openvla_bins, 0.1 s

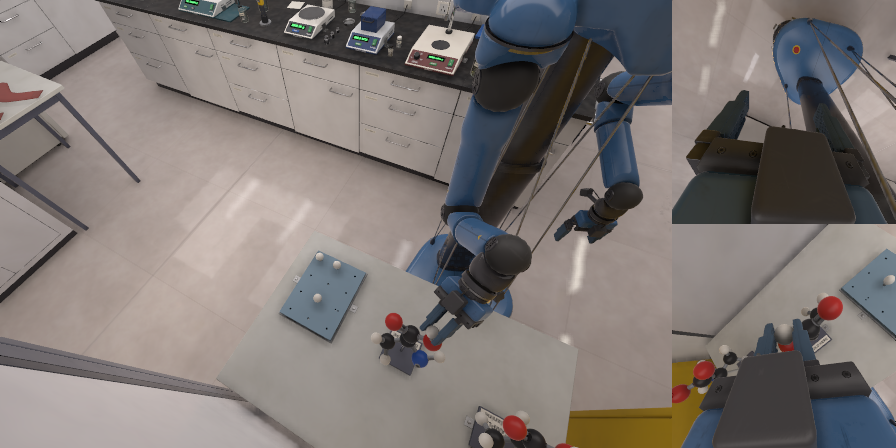R 205 230 653, -50 78 38, -49 -62 62, 26. L 795 44 1025, 6 54 84, -99 -7 12, 94. Base. Camera 1002, -6 -53 -84

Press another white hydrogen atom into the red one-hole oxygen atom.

128 129 130 129 127 129 0 128 128 128 128 128 128 255 128 128 128
